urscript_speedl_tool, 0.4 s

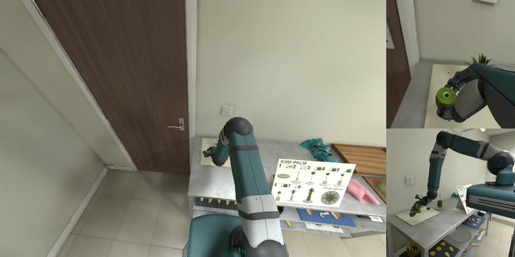R 111 845 582, -45 85 28, 52 0 86, 35, tips 15 20 124, 24 70 126, 6 70 125. Base. Camera 918, 0 70 71, 100 0 0

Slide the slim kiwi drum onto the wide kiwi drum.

speedl(in_tool([-0.056, 0.092, -0.193, -0.16, 0.00, 0.25]), a=5)
rq_move(201)
set_thumb([0.000, 0.000, 0.000])
set_index([0.000, 0.000, 0.000])
set_middle([0.000, 0.000, 0.000])
set_base([0.000, 0.000, 0.000])
